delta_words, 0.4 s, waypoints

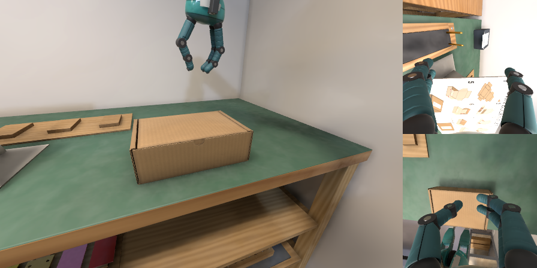R -7 8 429, -15 99 7, 90 10 42, 25, tips 0 -22 145, 12 20 147, -12 20 147. L -807 41 106, -18 49 85, -7 -87 49, 126, tips 0 75 145, 12 -74 146, -12 -74 146. Base. Head -20 25. Camera 1058, 0 42 91, 100 0 0

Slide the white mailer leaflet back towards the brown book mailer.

R left 1 up 2 tipaway 0 open 1t500499500i500500500m500500500 L left 14 down 10 away 20 tipaway 1 ccw 1t500500500i500500500m500501500 B500500500
